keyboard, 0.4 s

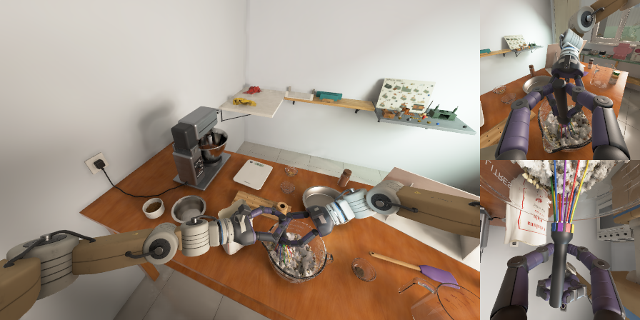R 133 517 289, -86 49 -12, 13 0 -99, 14, tips 0 -15 145, 0 16 145. L 114 441 289, 94 16 30, 30 -2 -95, 14, tips 0 15 145, 0 -16 146. Base. Head 1 38. Camera 726, 0 62 79, 100 0 0

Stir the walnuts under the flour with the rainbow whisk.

R> d20 f9 w28 x14 L> d19 f8 w28 x14
